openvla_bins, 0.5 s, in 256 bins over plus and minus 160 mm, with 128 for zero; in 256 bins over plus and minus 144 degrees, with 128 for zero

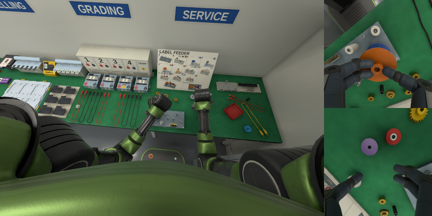R 247 -27 862, 0 43 91, -47 80 -38, 62, tips 0 -40 139, 12 39 140, -12 39 140. L -41 27 828, 3 44 90, -71 -62 33, 15, tips 0 16 128, 12 -16 131, -12 -16 130. Base. Camera 843, 0 -42 -91

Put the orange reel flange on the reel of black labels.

128 128 128 128 128 128 124 128 128 128 128 128 128 128 128 128 128 133 138 128 128 128 1 128 128 128 128 128 128 128 128 128 128 128 128
